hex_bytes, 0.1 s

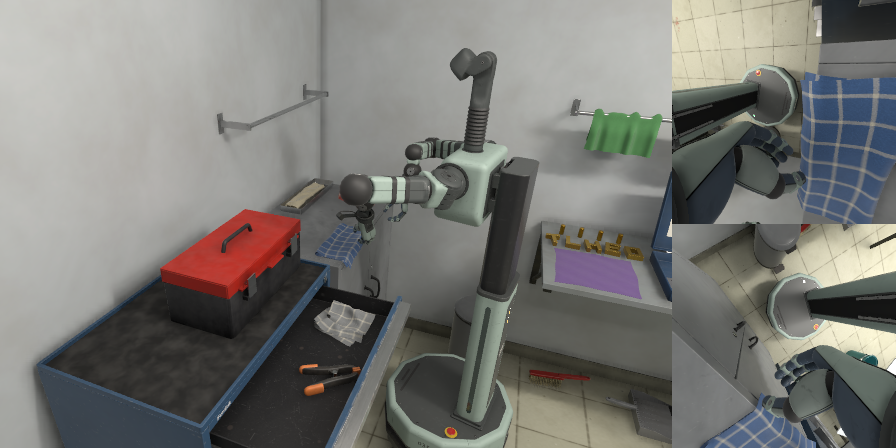R 226 773 1687, -79 60 8, 54 76 -37, 24, tips 13 21 104, 18 57 105, 3 58 105, -11 58 102. L 95 771 1492, -29 57 77, -53 -76 37, 25, tips 13 -21 104, 17 -58 106, 3 -58 105, -10 -58 102. Base. Camera 1734, 1 44 90, 100 -2 0

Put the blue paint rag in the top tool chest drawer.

800800800800800800B16800800800800800800800800800800800800800800800800800800B14800800800800800800800800800800800800800800771
